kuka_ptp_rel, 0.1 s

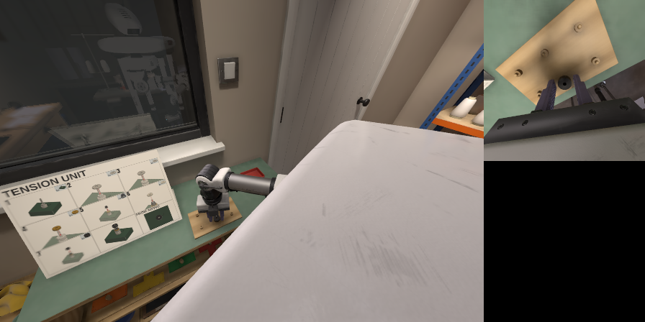R joints 104 95 -98 123 -90 81 -118, 535 -276 33, 0 0 -100, -68 -73 0, 34. Torso joints 606. Base. Camera 225 -66 610, 50 -60 -62, -76 -64 0

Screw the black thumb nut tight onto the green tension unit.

GRIP(19.0)
